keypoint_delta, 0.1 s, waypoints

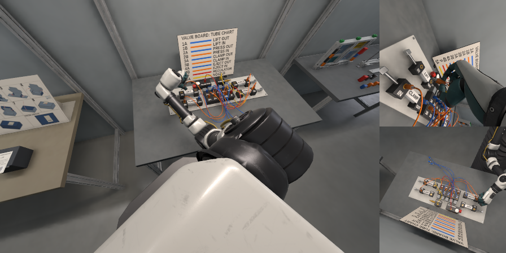R -24 544 592, 53 82 21, -33 -3 94, 1, tips 18 35 106, 19 57 108, 6 45 62, -10 43 56, -22 42 51. Base. Head -45 60. Camera 695, 0 87 50, 100 0 0

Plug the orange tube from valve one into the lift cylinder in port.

R468570548536461528537462518t501515492i502485491m500500500r500500500l500500501 B501500499 E501499
